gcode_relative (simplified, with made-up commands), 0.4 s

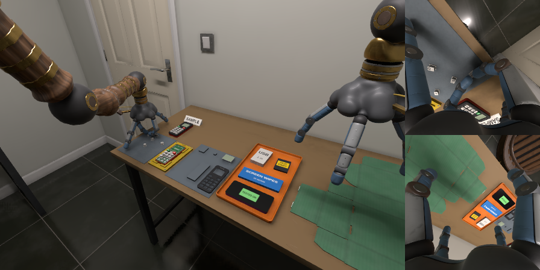R 624 -266 1045, 0 0 -100, 0 100 0, 195, tips 0 -110 179, 109 0 179, 0 109 179, -109 0 179. L 613 546 810, 0 0 -100, -12 99 0, 7, tips 0 13 163, 144 0 160, 0 -13 163, -142 0 160. Base. Camera 105 -255 1358, 64 55 -53, 63 -78 -5

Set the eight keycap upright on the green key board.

T2 G91 G1 X-2.2 Y-4.3 Z24.4 A0.0 B0.0 C0.0 S5.2
